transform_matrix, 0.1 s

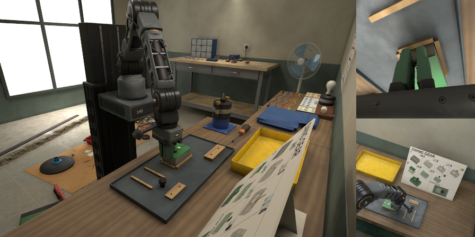R 499 -186 61, 0 0 -100, -100 10 0, 8. Base. Camera 933 -618 432, -62 69 -37, 74 67 2
matrix: -0.099 -0.995 0.001 0.499 -0.995 0.099 -0.005 -0.186 0.004 -0.002 -1.000 0.061; gripper: 0.008
base: 0.000 0.000 0.000

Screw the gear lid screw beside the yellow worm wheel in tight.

matrix: -0.567 -0.823 0.008 0.492 -0.823 0.567 -0.006 -0.183 0.000 -0.010 -1.000 0.061; gripper: 0.000
base: 0.000 0.000 0.001
